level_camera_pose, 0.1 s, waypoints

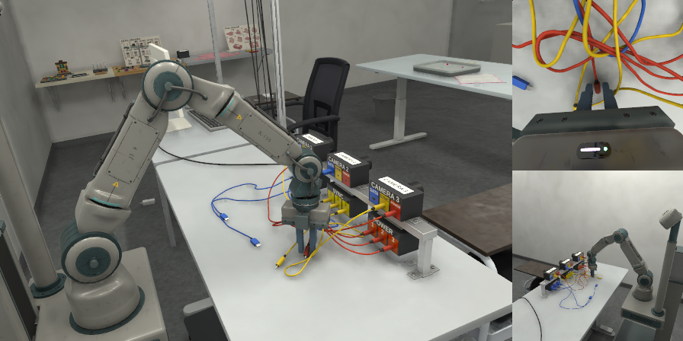R 75 588 839, -2 100 -4, 94 0 -34, 18. Base. Camera 609, -4 40 92, 100 9 0
R519647460498600496594500466018 B500500500

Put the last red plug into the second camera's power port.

R519647460498600496594500466000 B501500499
